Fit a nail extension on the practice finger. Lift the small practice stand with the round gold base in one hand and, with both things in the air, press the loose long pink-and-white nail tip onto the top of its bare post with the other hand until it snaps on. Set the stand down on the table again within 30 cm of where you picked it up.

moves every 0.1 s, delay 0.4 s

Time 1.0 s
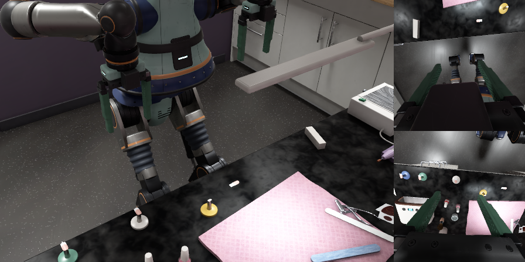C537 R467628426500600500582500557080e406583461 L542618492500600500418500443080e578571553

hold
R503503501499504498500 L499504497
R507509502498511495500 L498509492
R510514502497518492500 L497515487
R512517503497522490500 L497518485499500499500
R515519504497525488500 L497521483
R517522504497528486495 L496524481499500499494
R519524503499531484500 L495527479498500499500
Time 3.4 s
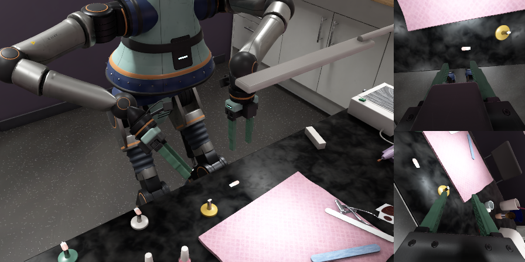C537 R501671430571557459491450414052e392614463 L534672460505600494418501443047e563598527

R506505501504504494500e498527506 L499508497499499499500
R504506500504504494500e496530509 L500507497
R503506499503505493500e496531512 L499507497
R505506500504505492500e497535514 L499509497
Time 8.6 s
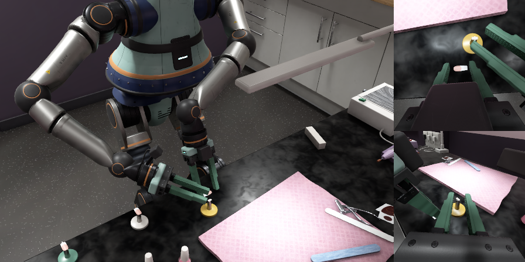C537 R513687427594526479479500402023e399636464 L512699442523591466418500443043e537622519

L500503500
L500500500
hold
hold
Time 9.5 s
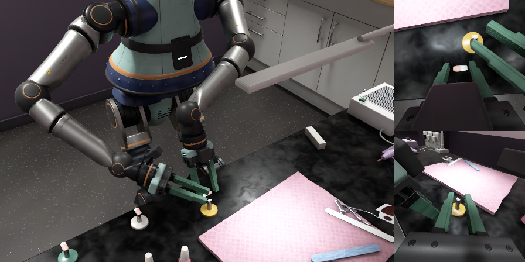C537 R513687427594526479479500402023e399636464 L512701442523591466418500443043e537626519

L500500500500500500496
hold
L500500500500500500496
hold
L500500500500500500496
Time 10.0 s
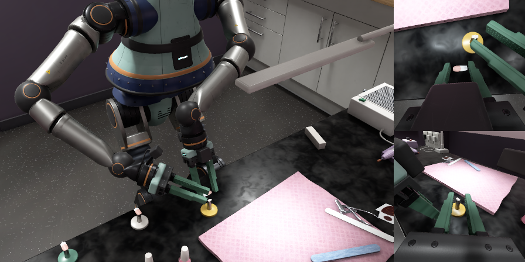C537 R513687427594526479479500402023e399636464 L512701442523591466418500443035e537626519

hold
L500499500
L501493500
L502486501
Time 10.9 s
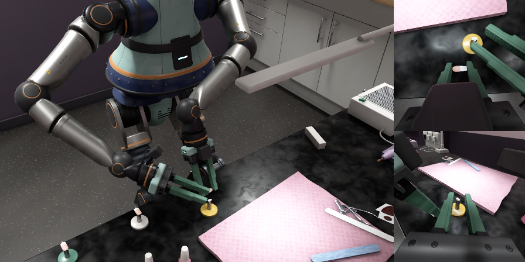C537 R513687427594526479479500402023e399636464 L512698443523591466418500443032e539624519

R502505500 L511469502500504500500
R503509500 L512472502500503500500
R504511500 L513475502500503500500
R504512500 L514482502500503500500
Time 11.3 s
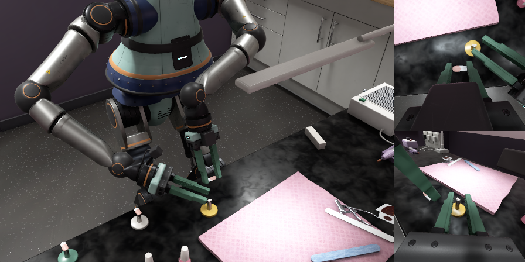C537 R513687427594526479479500402023e399636464 L516684443522591465415500448032e547614520

R504511500 L514488503501502500500
R504511500 L508493502
R504509500
R502507500
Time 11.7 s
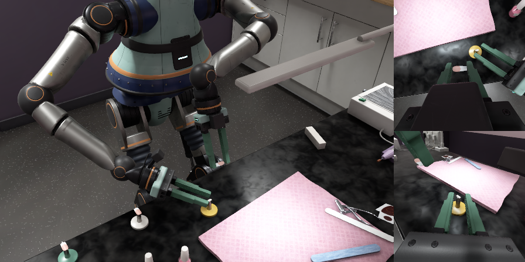C537 R514690427594526479479500402023e401638464 L520673444520591464413500451032e553609521

R502505500
R501503499
hold
hold
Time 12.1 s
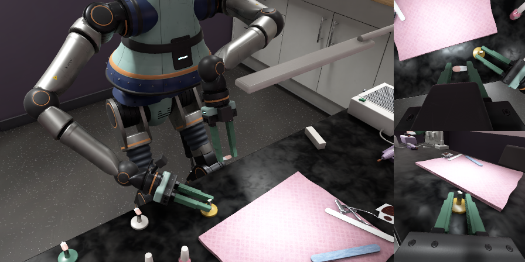C537 R516695427594526479479500402023e404641464 L524670445519591464412500453032e556607522

hold
R500500500500500500496
hold
R500500500500500500496
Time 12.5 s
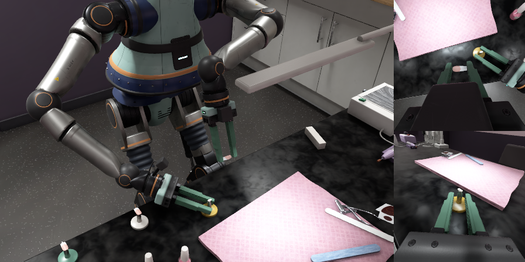C537 R516696427594526479479500402023e405642464 L524670445519591464412500453032e556607522

R500500500500500500496
hold
R500500500500500500496
hold
R500500500500500500497
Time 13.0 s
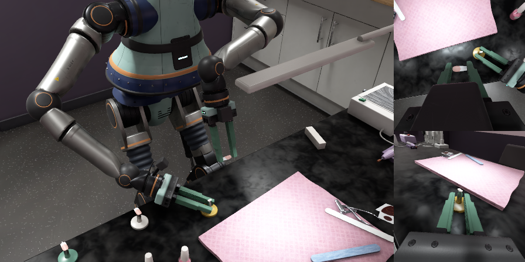C537 R516696427594526479479500402015e405642464 L524670445519591464412500453032e556607522

hold
R500500500500500500497
R500496501
R501488502
R503480505500501500500
R507476510
R511476517500501500500
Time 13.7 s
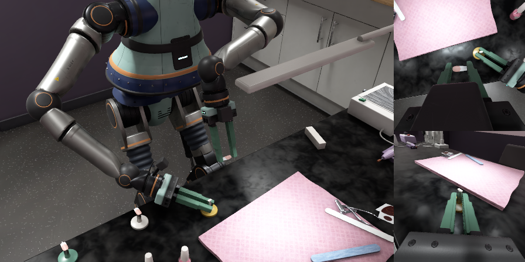C537 R516696427594526479479500402011e405642464 L524670445519591464412500453032e556607522

R515478523500502499500
R516484527
R516488527500502500500
R515490524e506534526
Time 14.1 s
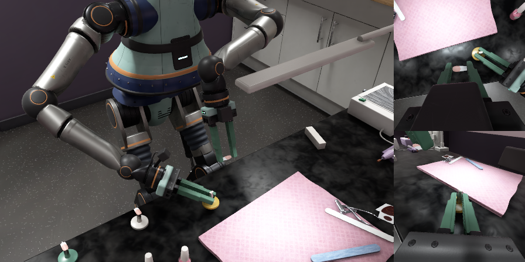C537 R518688430594526478477500403011e401642466 L524670445519591464412500453032e556607522

R511493519499502500500e508525520
R508495513e507518515
R504498507
R502500502500500499500
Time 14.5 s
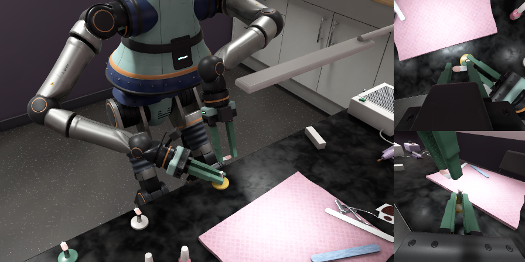C537 R525682442593527476475500403011e402657477 L524670445519591464412500453032e556607522

hold
hold
L501501500499500501500
L501502501496500502500
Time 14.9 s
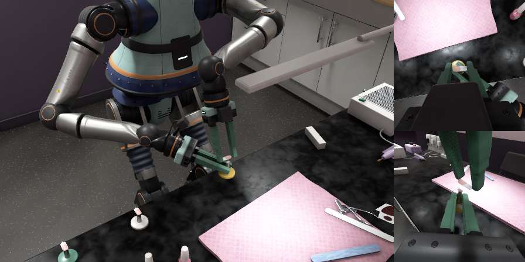C537 R528680447593527475474500404011e404662481 L524670445519591464412500453032e556607522

L501504502494500503500
L500505502494500503500
L500504501495499503500
L500504501
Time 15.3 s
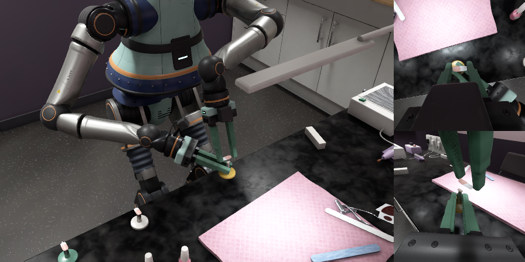C537 R528680447593526475474500404011e404662481 L524670445519591464412500453032e556607523

L500504501499500501500
L499504500
L500503500
L500502500
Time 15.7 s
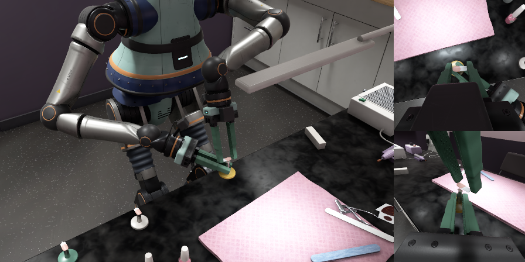C537 R528680446593526475474500404011e404662481 L524672445515589456412492453032e562609525

L500502500
L500502500
L500503500
hold
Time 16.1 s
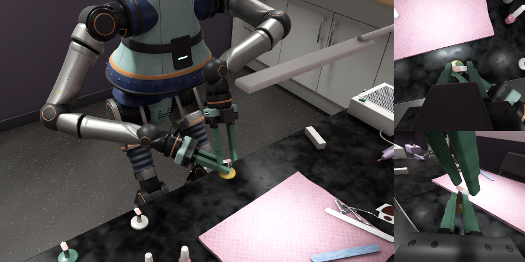C537 R528680446593526475474500404011e404662481 L524673445514588455412490453032e562610525

R500499500 L500503500
L500503500
L500503500
R500499500500500500497 L500502500
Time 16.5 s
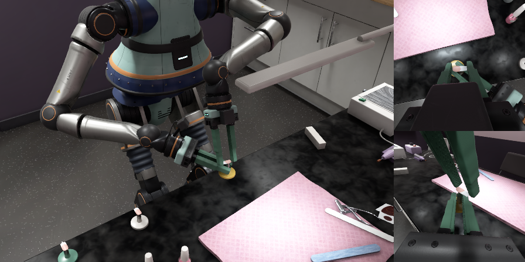C537 R528680446593526475474500404011e404662481 L524674445514588455412491453032e562610525

L500503500
R500499500 L500499500
R500499500
hold
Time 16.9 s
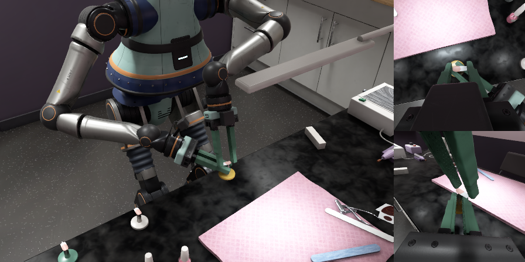C537 R528680446593526475474500404010e404662481 L524675445514588455412491453032e562611525

hold
hold
hold
hold
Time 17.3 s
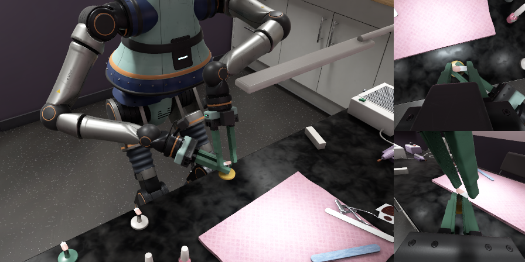C537 R528680447593526475474500404010e404662481 L524675445514588456412491453032e562610525

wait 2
L500499501499500500510
L500499501499500500508
L500499500
hold
R500502500 L500496500
R500505500 L501488501
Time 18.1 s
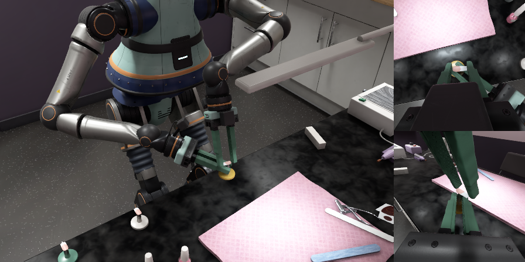C537 R528680446593526475474500404010e404662481 L524675446514588455412490453039e563610526

R500509501e502505505 L502480502
R501512501e502506506 L504475504
R500514500 L506472507
R500516500 L510471510
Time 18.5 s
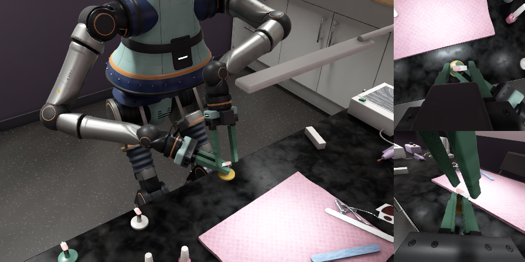C537 R528681446593526474474500404010e404662481 L524673445514588455412490453040e563609526

R500516500 L512473513
R500516500 L514476515
R500514500 L513481514
R500510501 L512486512
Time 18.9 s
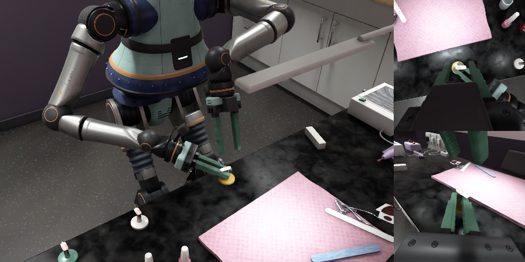C537 R528686446593526475474500404010e404664483 L526664447514588455412490453040e565604527

R500507500 L509491509
hold
hold
L499500500
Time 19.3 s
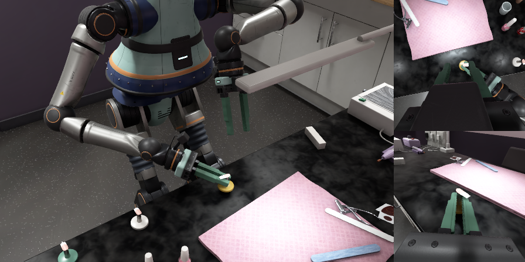C537 R528693446593526475474500404010e405664483 L532653453514588455412490453040e572599533

hold
R500500500 L500500500
R500502500
R500503500
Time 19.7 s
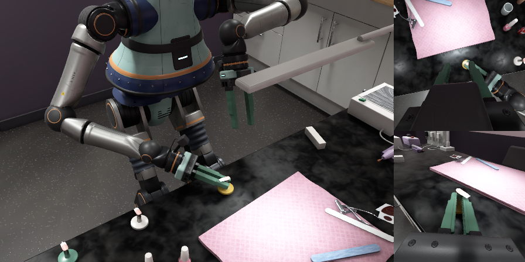C537 R528694446593526474474500404010e406664483 L534651455514588455412490453040e575597535

R500502500
R500502500
R500503500
R500503500
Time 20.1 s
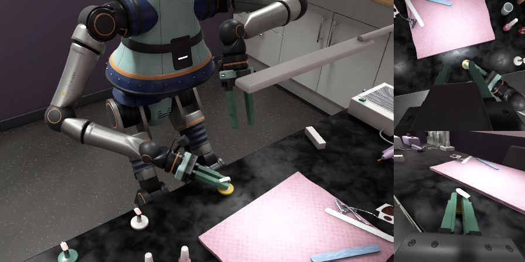C537 R528695446593526475474500404010e406665483 L534651455514588455412490453040e575597535

R500500500
hold
hold
hold
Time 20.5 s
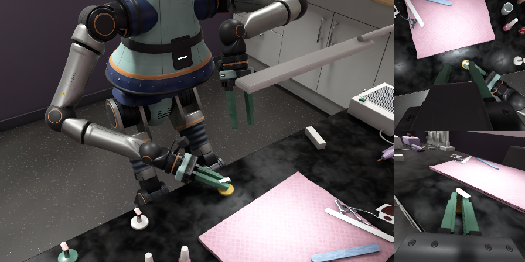C537 R529696446593525474474500404010e406665483 L534651455515588455412490453040e575597535

hold
hold
R499500500500500500533
hold
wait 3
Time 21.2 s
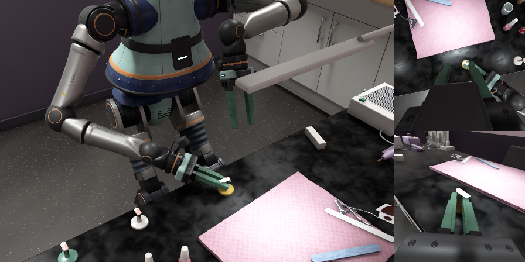C537 R529696446593526474474500404010e406665483 L534651455514588455412490453040e575597535

hold
hold
R495499501
R488497503
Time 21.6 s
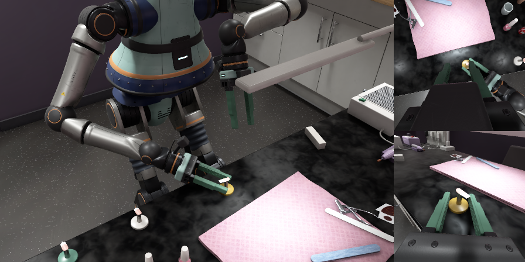C537 R528696447593526474474500404043e406665483 L534651455514588455412490453040e575597535

R481493505
R477490506
R476486507
R477481506
R482476505
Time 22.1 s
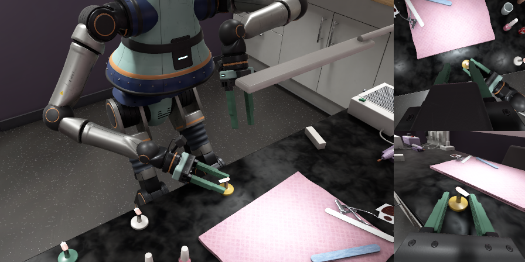C537 R526695447593526474474500404043e403664484 L534651455514588455412490453040e575597535

R488473503
R494476502
R496480501
R498487500
